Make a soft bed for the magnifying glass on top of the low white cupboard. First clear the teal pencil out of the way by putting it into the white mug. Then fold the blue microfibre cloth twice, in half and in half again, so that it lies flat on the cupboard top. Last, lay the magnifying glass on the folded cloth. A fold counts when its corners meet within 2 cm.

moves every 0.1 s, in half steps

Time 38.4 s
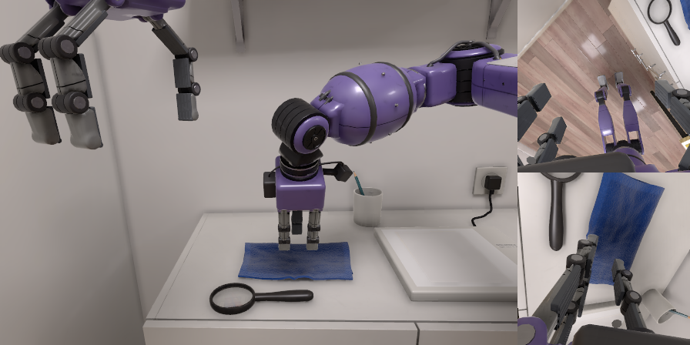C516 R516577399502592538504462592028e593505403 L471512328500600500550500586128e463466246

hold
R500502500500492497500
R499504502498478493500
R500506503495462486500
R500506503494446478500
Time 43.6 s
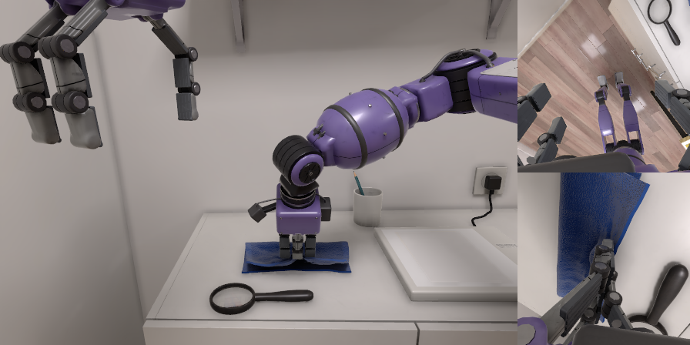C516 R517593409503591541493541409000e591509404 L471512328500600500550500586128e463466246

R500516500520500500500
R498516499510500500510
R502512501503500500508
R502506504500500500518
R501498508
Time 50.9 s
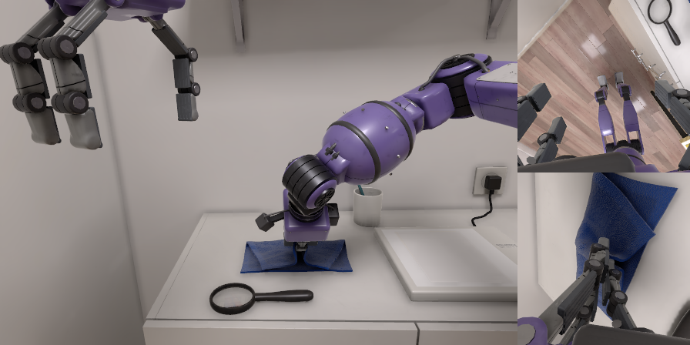C516 R519592415502577564498564423000e590511404 L471512328500600500550500586128e463466246

R499524484517500500500
R498514489512500501500
R499508494
hold
hold
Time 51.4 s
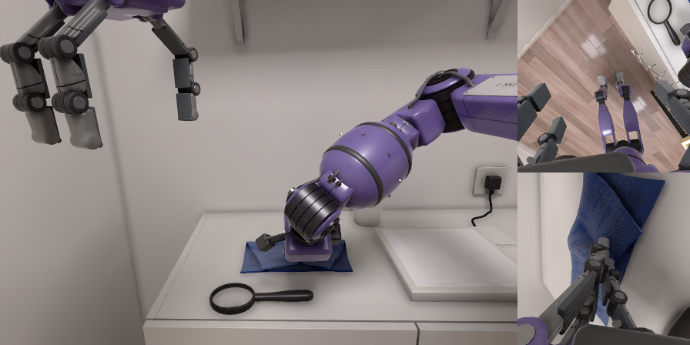C516 R519596412501571570498570429000e586516404 L471512328500600500550500586128e463466246

hold
R500498500501500498507
R500496503501500498517
R500494507
R500492510500500500526
R501492508
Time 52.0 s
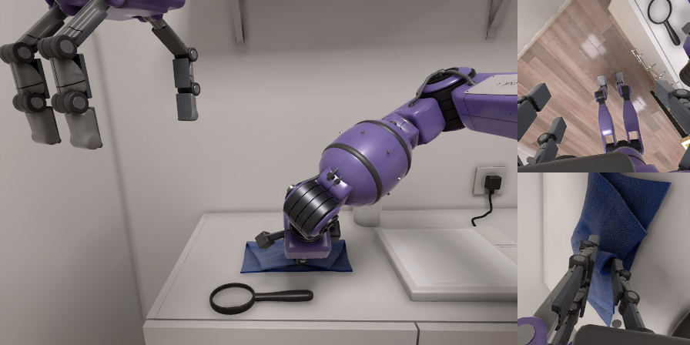C516 R519595414502571571498571429029e587516404 L471512328500600500550500586128e463466246

R499492504497500500500
R497490490494500501500
R498488476490500500500
R498486463483502500500
R497482460476504502500
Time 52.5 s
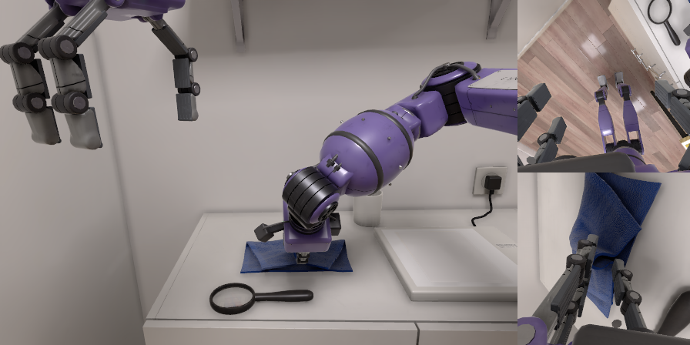C516 R519592409502576565498565424028e588513404 L471512328500600500550500586128e463466246

R497478470466512502500
R499476482456520505500
R509474494451526509500
R524474505448530509503
R537476518450534513500
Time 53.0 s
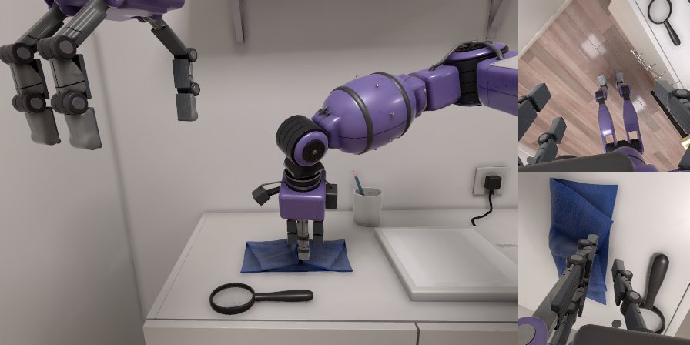C516 R521585405506596528478529407028e597504403 L471512328500600500550500586128e463466246

R544478525455536514500
R539482521466528512500
R526490515478518509500
R511496508489510504500
hold
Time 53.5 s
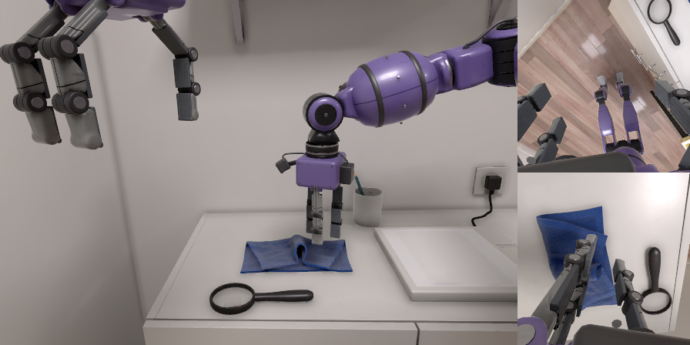C516 R529581410499600500456499410031e610497400 L471512328500600500550500586128e463466246

R502500501
hold
hold
hold
R502514501
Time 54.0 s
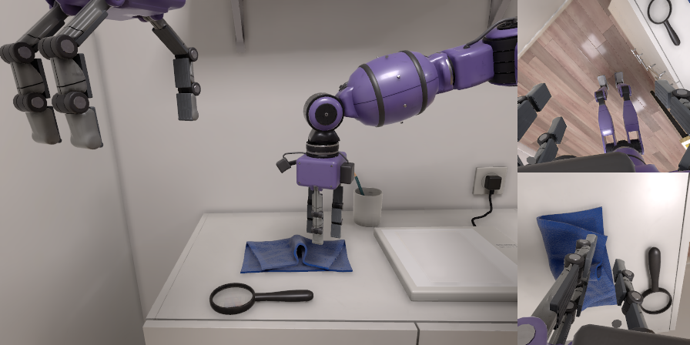C516 R529581410499600500455500411031e610497400 L471512328500600500550500586128e463466246

R503528502
R505544504
R506554505
R503550502
R499540502
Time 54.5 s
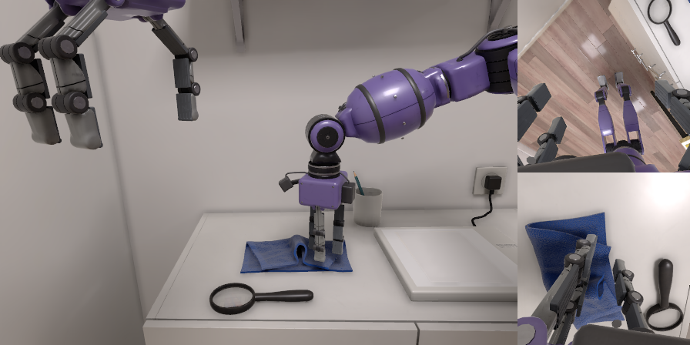C516 R530593411499600500455500410031e609500401 L471512328500600500550500586128e463466246

R492530504
R488522506
R491514506
R495510504500500500492e489500502
R498506506
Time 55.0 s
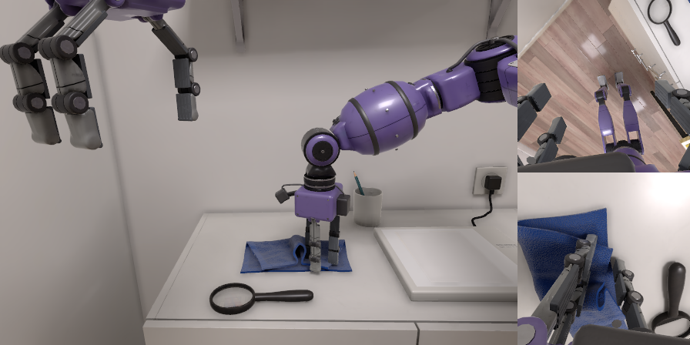C516 R528599412500600500455500411031e605503402 L471512328500600500550500586128e463466246

R501502508500500500482
R504502508
R504500508500500500490
R506500509500500500493
R506500509500500500495
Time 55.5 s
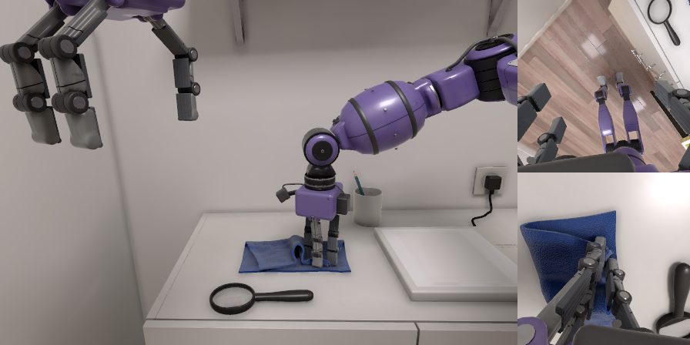C516 R529599414500600500455500411003e605503402 L471512328500600500550500586128e463466246

R504500508
R501500506
R500494503
R500488500
R501478498504496498500
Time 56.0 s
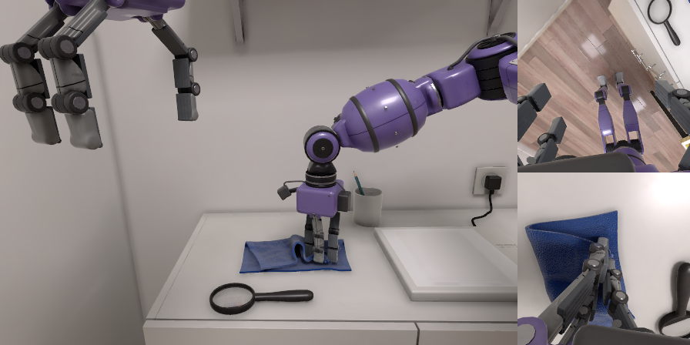C516 R530597415500600500455500411002e606502402 L471512328500600500550500586128e463466246

R507470498510492497500
R514472495519484494500
R522480491528478489500
R524490488532474487500
R526496489534474488500
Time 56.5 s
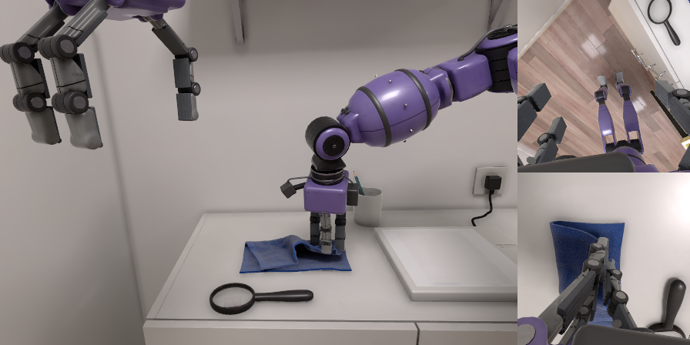C516 R534591414505598521472521406002e609499401 L471512328500600500550500586128e463466246

R530506490536474492500
R530514490535476494500
R522518491526480495500
R513522492518486496500
R507520498510494497500
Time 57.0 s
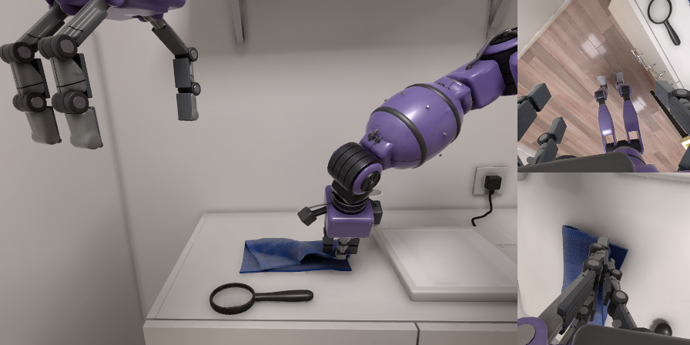C516 R540595411503588548493548413001e610501401 L471512328500600500550500586128e463466246

R503516500
hold
hold
hold
R500498503500500500506
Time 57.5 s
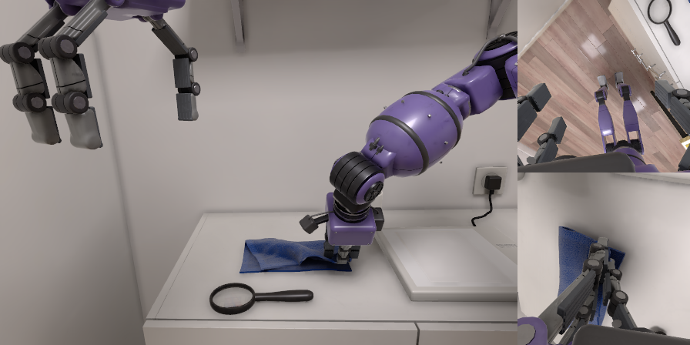C516 R541597411504587549493550413001e609502401 L471512328500600500550500586128e463466246

R501498506500500500516
R500496507
R500494510500500500527
R500494510
R501492506
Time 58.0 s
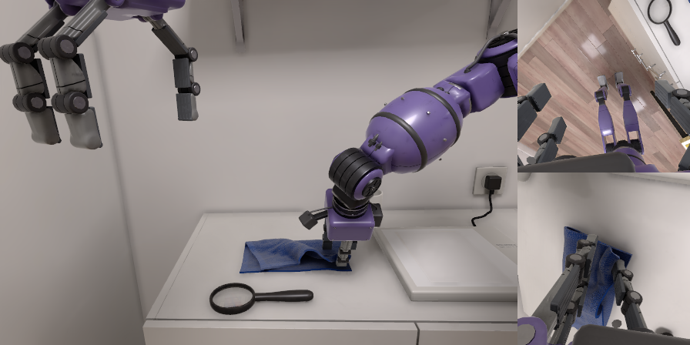C516 R541596413504587549493550413028e610501401 L471512328500600500550500586128e463466246

R500490493
R497486480
R494478471496504502500
R491470468488510503500
R484460478472522504500
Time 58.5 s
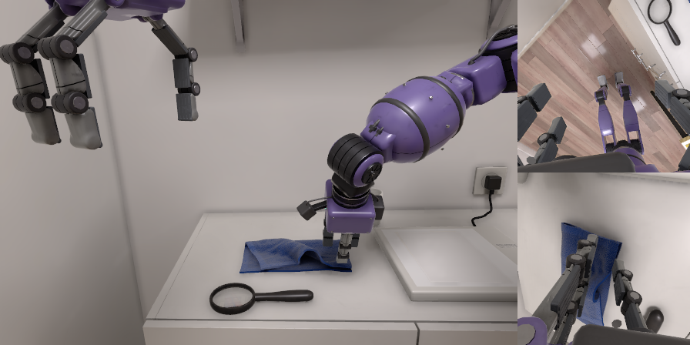C516 R540589407505590543487543411029e611499400 L471512328500600500550500586128e463466246

R468454489460536507500
R444460498459546512500
R424472505464552515500
R411482509471554516500e445520514
R406488512476556515500e436520512
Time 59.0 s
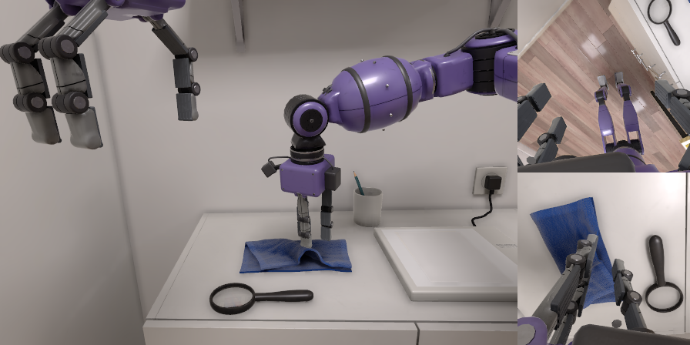C516 R521580408504600507442508419028e602500402 L471512328500600500550500586128e463466245

R412496517484562511500e437528511
R420504523491564508500e440532507
R431514529496566505500e445528504
R443518533500566503500e442524501
R458516526502554501500
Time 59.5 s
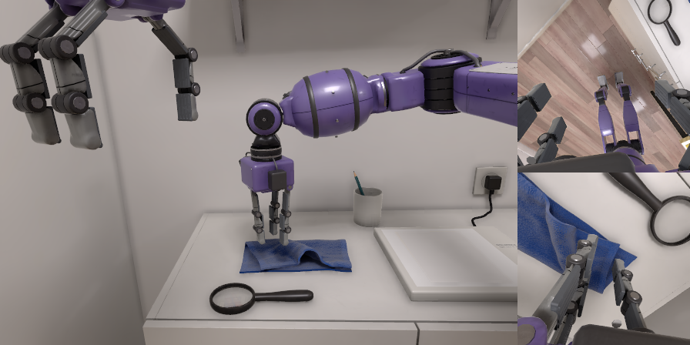C516 R501583415500600499406500467029e585508404 L471512328500600500550500586128e463466246

R472510517502536501500
R488506509503516500500
hold
R500502500502500501500
hold
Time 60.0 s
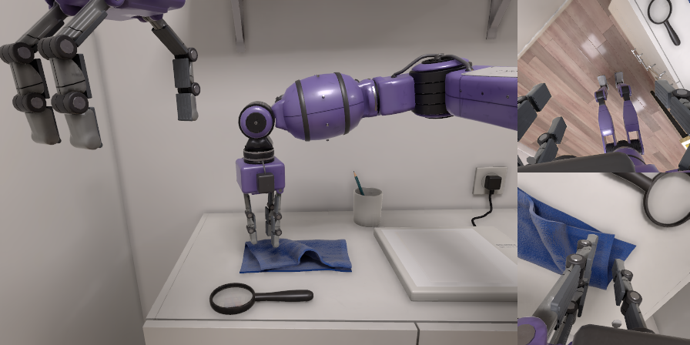C516 R498584416500600500402500479029e581510403 L471512328500600500550500586128e463466245

R500502500
R500512500
R498526499
R498542499
R497550500
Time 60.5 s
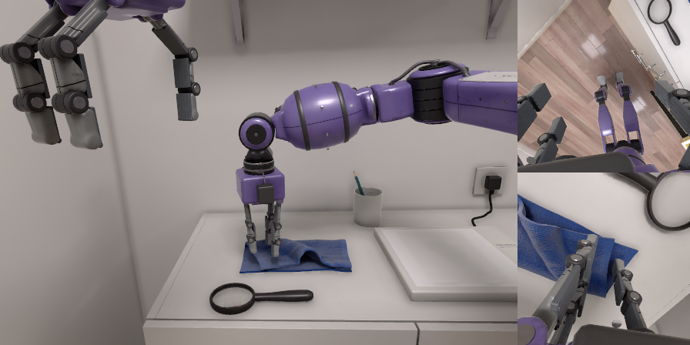C516 R498591416500600500402500478029e580513403 L471512328500600500550500586128e463466246

R497546500
R498534499
R501522498
R504516501500500500492
R506508502
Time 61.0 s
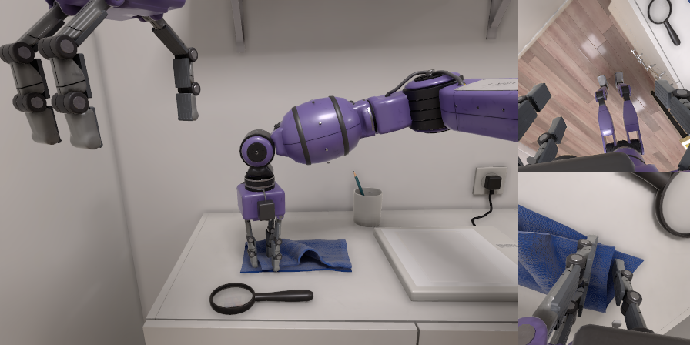C516 R498599416500600500402500478028e579517403 L471512328500600500550500586128e463466246

R506502502500500500483
R509500502
R510502503500500500473
R510502503
R510500503
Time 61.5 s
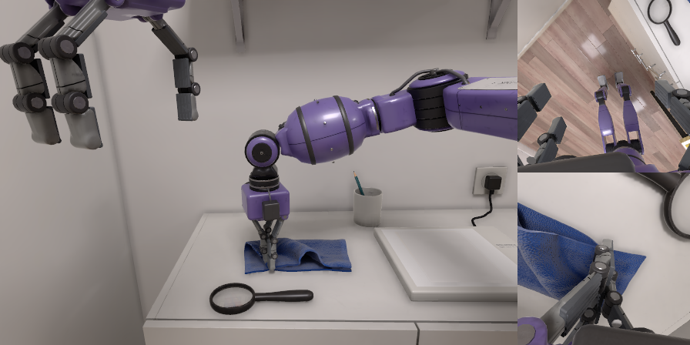C516 R501599417500600500402500478000e581516403 L471512328500600500550500586128e463466245

hold
R504498501
R500492500
R497484500
R488476499502504494500
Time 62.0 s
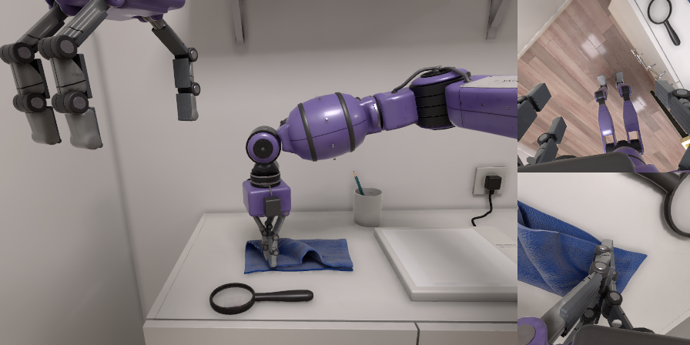C516 R501596417501600500402501479000e582515404 L471512328500600500550500586128e463466246

R481472498502510487500
R471478498504518478500e426500489
R466486499504524471500
R460496497503524470500
R462508497502522471500
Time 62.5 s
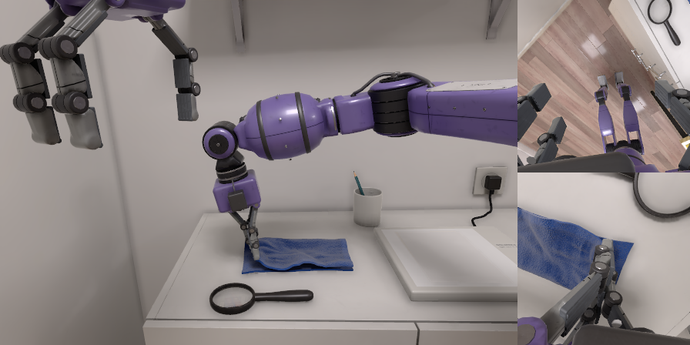C516 R492592416524597500403524498000e561517399 L471512328500600500550500586128e463466246

R471514498502518477500
R480518497502512484500
R491518498502506491500
R498514499
R503508500
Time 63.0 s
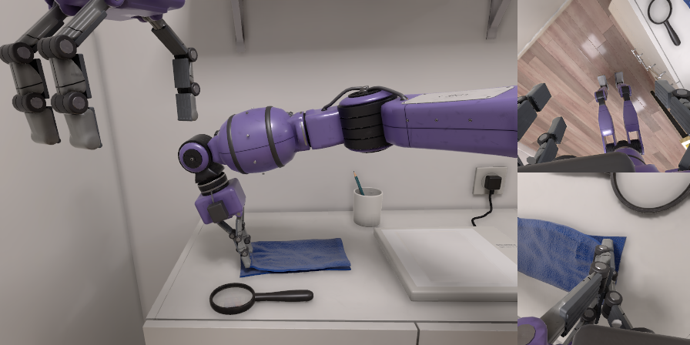C516 R489596416534594498406534506000e547522393 L471512328500600500550500586128e463466245

hold
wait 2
R502500501500500500510
R506498499500500500517
R508496496
R511496496500500500528
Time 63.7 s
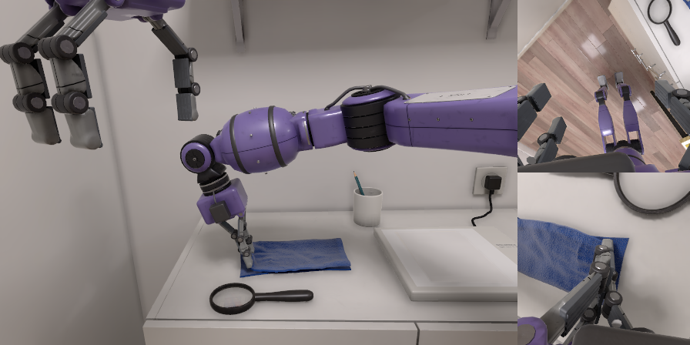C516 R490596416534594498406534506000e548521394 L471512328500600500550500586128e463466245

R511496498
R508496499
R497492498499498504500
R481486498500498510500
R473476500501496516500
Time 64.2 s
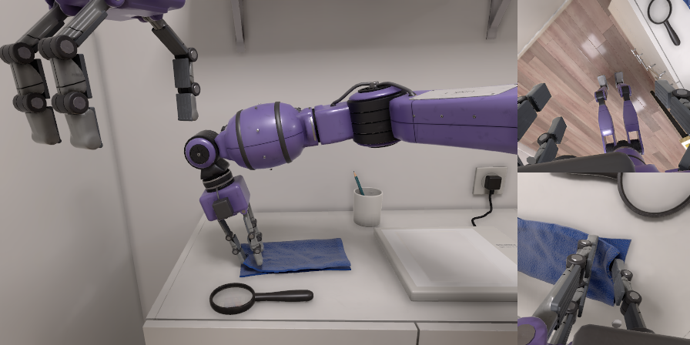C516 R490594415530595499405530505028e551520395 L471512328500600500550500586128e463466245

R472466501501494518510
R485456506500494520500
R502452511500494517500
R510462513500496510500
R512478511
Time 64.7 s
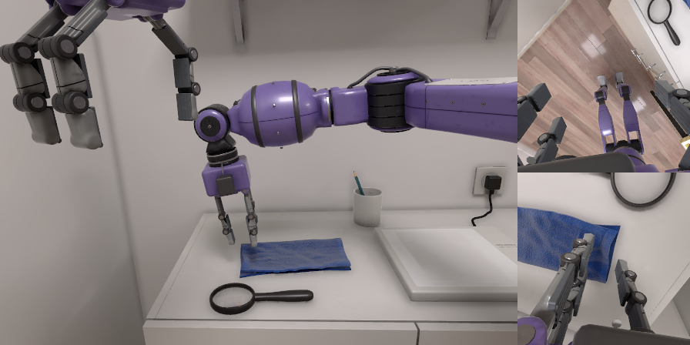C516 R487583417515599501401515500038e559514399 L471512328500600500550500586128e463466245

R507490508
hold
hold
R500500500500498500500
hold
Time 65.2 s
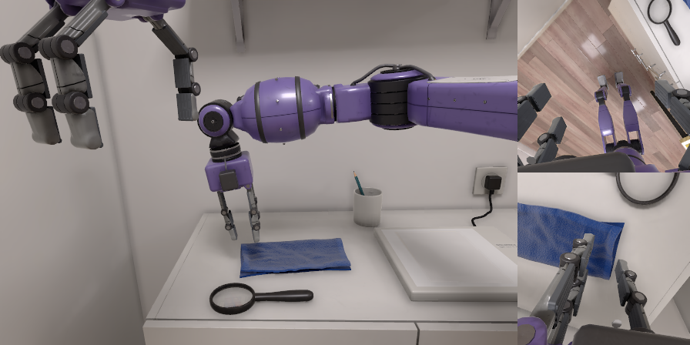C516 R488582418516599501401516499038e560514399 L471512328500600500550500586128e463466246

hold
R500512500e500500500
R499526502500498500500e496504499
R497542500500496500500
R496554502500496500500
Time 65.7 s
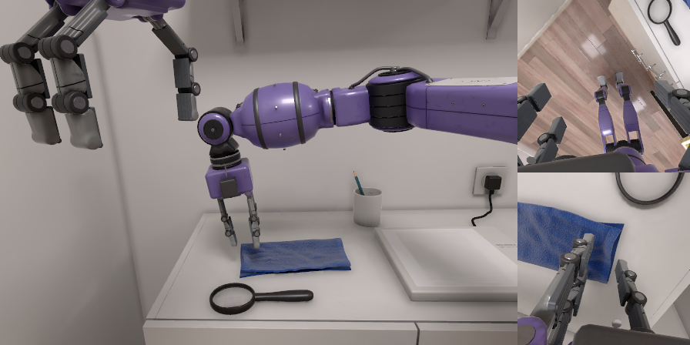C516 R488587418515599501401515497038e560515399 L471512328500600500550500586128e463466246

R499554502500496500500
R499546502
R500534500
R501526498500500500496
R501516498
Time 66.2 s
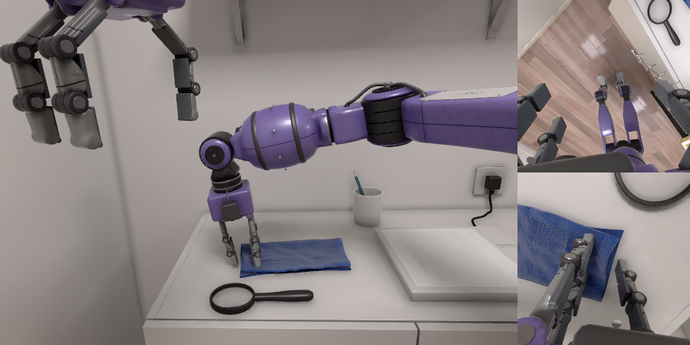C516 R488599418516599501401516496038e558521398 L471512328500600500550500586128e463466246

R504510501500498500485
R507506500
R512506501500500500474
R512504501
R513504500500500500495
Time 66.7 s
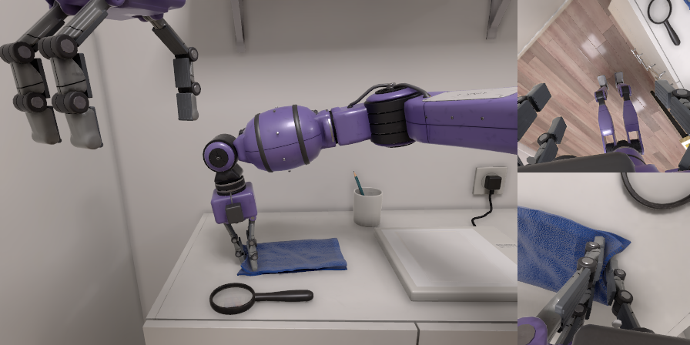C516 R489600418515599501401515495011e560521399 L471512328500600500550500586128e463466246

R514506501500500500495
R513506502
R512504501
R512500501499500502500
R512490501499500504500
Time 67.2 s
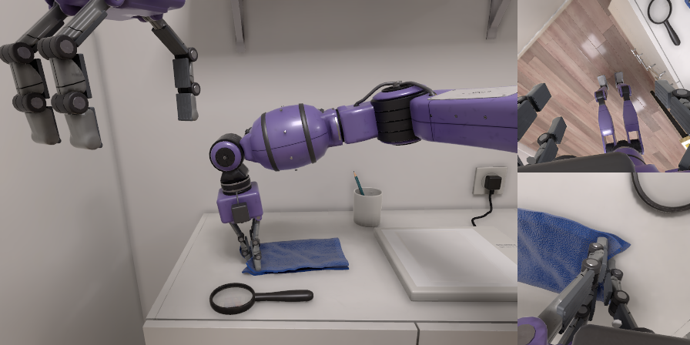C516 R492599419514599501401515495004e564521400 L471512328500600500550500586128e463466246

R512474501500502510500
R513460500498502516500e548468513
R513454500498500519500
R509460502499500514500
R507476500498500509500
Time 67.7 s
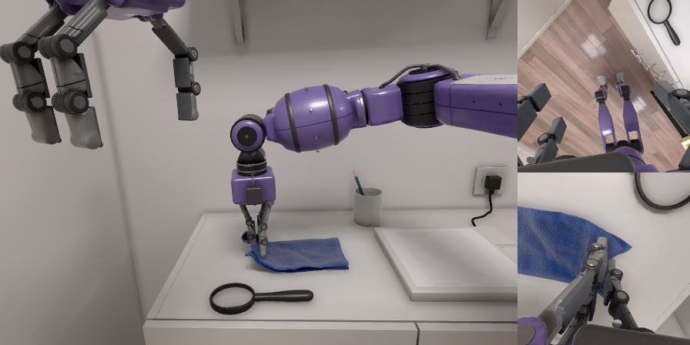C516 R496590419501600501400502495003e576514403 L471512328500600500550500586128e463466245

R502488501
hold
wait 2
R500500500
hold
Re507524500
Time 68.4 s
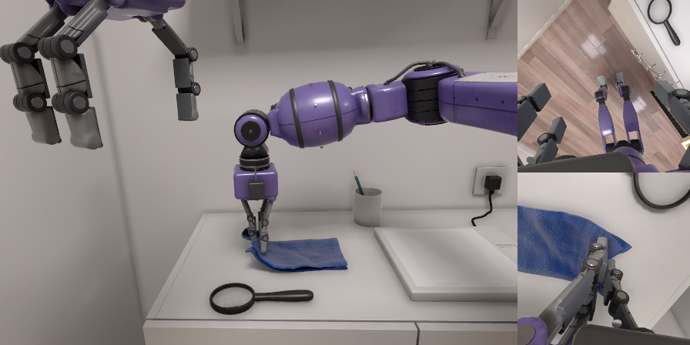C516 R496588419500600500400500495003e577513403 L471512328500600500550500586128e463466246

Re507540500
Re506540499
Re504538498
Re504546495
Re502546494
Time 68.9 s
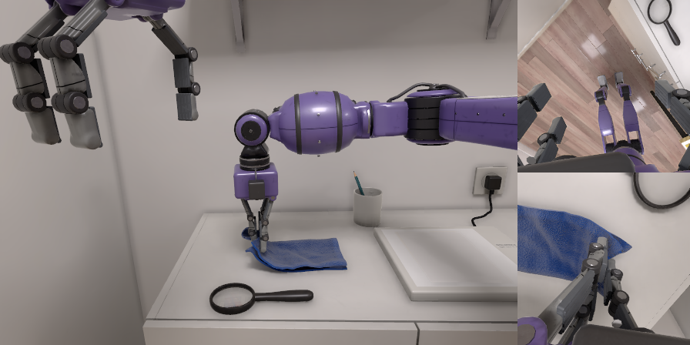C516 R496588419500600500400500495003e579524403 L471512328500600500550500586128e463466246

Re499542494
Re496548492
Re496550489
Re494548488
R502500501500500503500e497540490
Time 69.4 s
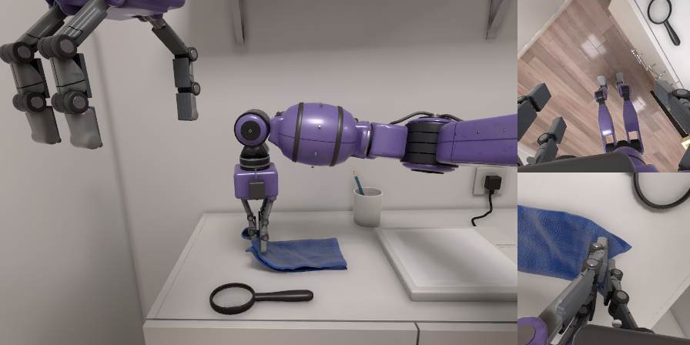C516 R496588419500600500400500495003e578537400 L471512328500600500550500586128e463466246

R509490502501500506500e518512499
R520478500500500510500
R536464502498500519500
R549456504498500526500
R559456504497500528500e616474502
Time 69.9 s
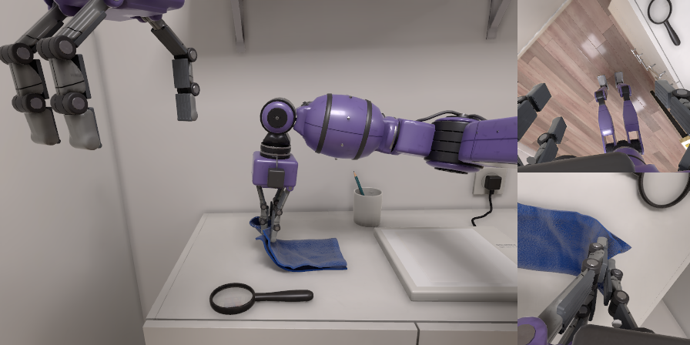C516 R503581419485599500401485495003e593535402 L471512328500600500550500586128e463466245

R565466503497500528500e618476493
R562480504498500526500e616474484
R558490503498500526500
R557502500496500525500e595528466
R563516502497500528500e594570451
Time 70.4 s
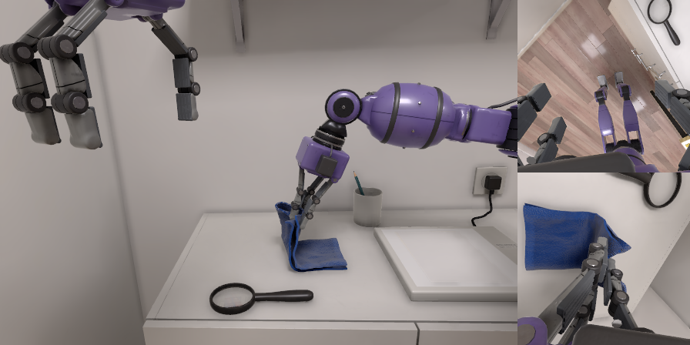C516 R520576420460592498408460495003e624533396 L471512328500600500550500586128e463466245

R565532506498500529500
R560544507498500529500
R545548503498500526500
R529548502499502522500
R519546502498502519500
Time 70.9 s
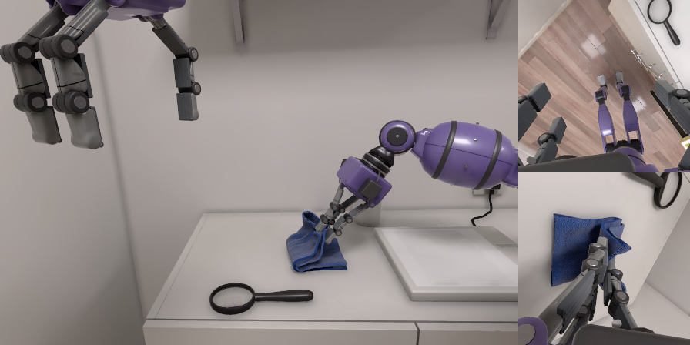C516 R534586421438578497422438496003e643554380 L471512328500600500550500586128e463466246

R514546501498500516500
R510538500500500513500
R507526500500500510500
R504514501
hold
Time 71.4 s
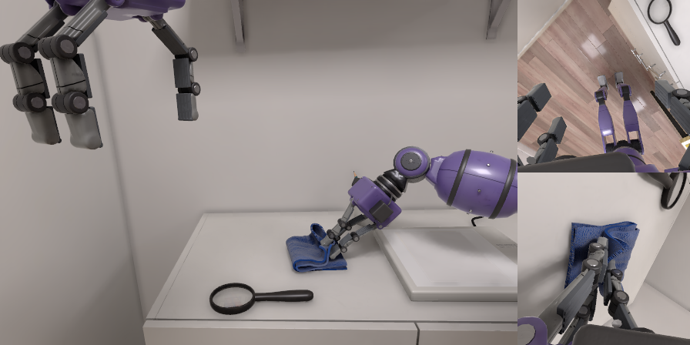C516 R536595421429571497429429497003e646563372 L471512328500600500550500586128e463466246

hold
hold
hold
R496492499
R491482498501500496500
R486472499502500491500
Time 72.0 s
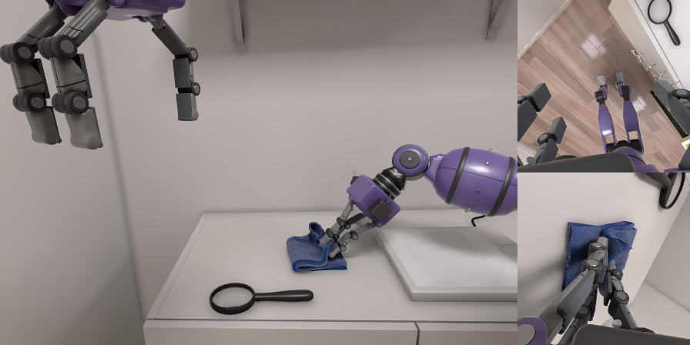C516 R536593421430572497428430496003e645562373 L471512328500600500550500586128e463466246

R483466500500500490500
R487478500
R496498499
R504518501499500504500
R509530502500500510500
